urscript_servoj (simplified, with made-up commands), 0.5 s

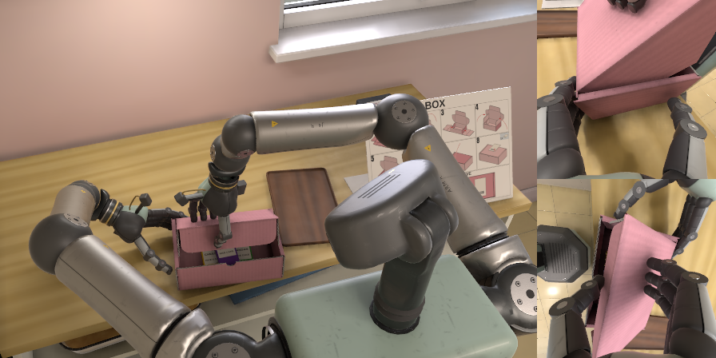R joints 118 -6 -104 79 -67 23 169, 527 156 998, 13 17 -98, 97 18 16, 58, tips 0 -41 145, 23 37 146, 0 35 147, -23 33 146. L joints 103 38 -143 63 -7 84 139, 582 236 906, -36 -77 -53, -91 42 0, 123, tips 0 71 145, 23 -71 146, 0 -70 146, -23 -69 146. Torso joints 659. Base. Camera -329 332 1920, 70 -25 -67, -31 -95 3
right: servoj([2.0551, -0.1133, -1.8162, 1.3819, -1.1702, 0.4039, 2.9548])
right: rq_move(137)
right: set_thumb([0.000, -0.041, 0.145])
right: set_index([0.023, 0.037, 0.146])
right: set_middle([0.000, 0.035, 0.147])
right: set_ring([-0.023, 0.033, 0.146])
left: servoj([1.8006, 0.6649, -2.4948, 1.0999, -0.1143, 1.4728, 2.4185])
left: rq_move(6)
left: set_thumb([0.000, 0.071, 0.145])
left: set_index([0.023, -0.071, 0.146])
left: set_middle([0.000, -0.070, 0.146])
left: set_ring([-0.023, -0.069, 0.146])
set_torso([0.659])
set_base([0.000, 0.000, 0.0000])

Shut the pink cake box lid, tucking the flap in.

right: servoj([2.0239, -0.1107, -1.7727, 1.5198, -1.2112, 0.1866, 3.0160])
right: rq_move(168)
right: set_thumb([0.000, -0.034, 0.144])
right: set_index([0.023, 0.033, 0.147])
right: set_middle([0.000, 0.033, 0.146])
left: servoj([1.8000, 0.6642, -2.4953, 1.0993, -0.1134, 1.4735, 2.4173])
left: rq_move(5)
left: set_thumb([0.000, 0.072, 0.145])
left: set_index([0.023, -0.068, 0.147])
left: set_middle([0.000, -0.069, 0.146])
set_base([0.000, 0.000, 0.0002])
